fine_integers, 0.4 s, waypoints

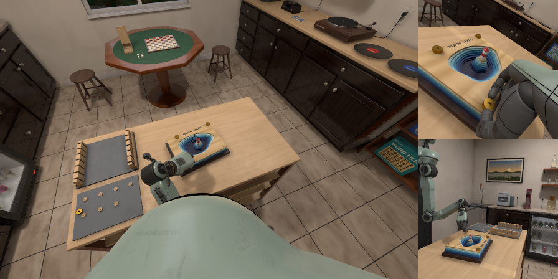R 491 69 66, 21 8 -98, 53 -85 5, 14, tips 22 33 128, 23 78 131, 8 54 76, -13 52 67. Base. Camera 103 -10 796, 59 -9 -81, -15 -99 0
49075,6938,6603,-29841,-8642,-3435,1412,2200,3294,12837,2317,7808,13085,818,5424,7582,-1334,5182,6718,0,0,0

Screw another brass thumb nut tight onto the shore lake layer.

49063,6848,6765,-26312,-16511,-1985,1616,2206,3129,12840,2246,8006,13085,818,5203,8579,-1334,4983,7319,4,-2,-3
